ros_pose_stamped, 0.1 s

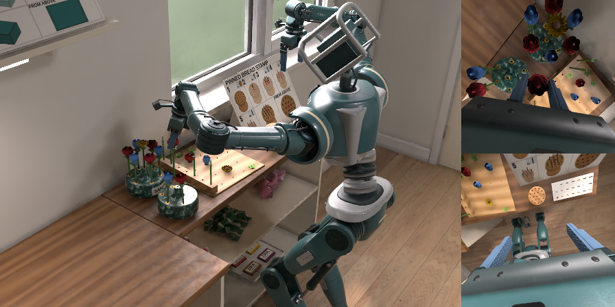R 331 -160 390, 0 0 -100, 0 -100 0, 110. L 485 350 219, 24 12 -96, 47 -88 1, 38. Base. Camera -733 1637 1229, 52 -69 -51, -80 -61 1
right_pose: {position: {x: 0.3309, y: -0.1600, z: 0.3902}, orientation: {x: -1.000, y: 0.000, z: 0.001, w: 0.001}}
right_gripper: {position: 0.1100}
left_pose: {position: {x: 0.4854, y: 0.3501, z: 0.2187}, orientation: {x: -0.961, y: -0.242, z: -0.132, w: 0.027}}
left_gripper: {position: 0.0384}
base: {forward: 0.0000, left: 0.0000, turn_left: 0.000}

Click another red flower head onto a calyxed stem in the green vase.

right_pose: {position: {x: 0.3310, y: -0.1598, z: 0.3903}, orientation: {x: -1.000, y: 0.000, z: 0.000, w: 0.000}}
left_pose: {position: {x: 0.4726, y: 0.3983, z: 0.2197}, orientation: {x: -0.970, y: -0.204, z: -0.131, w: 0.025}}
left_gripper: {position: 0.0284}
base: {forward: -0.0001, left: 0.0001, turn_left: 0.000}
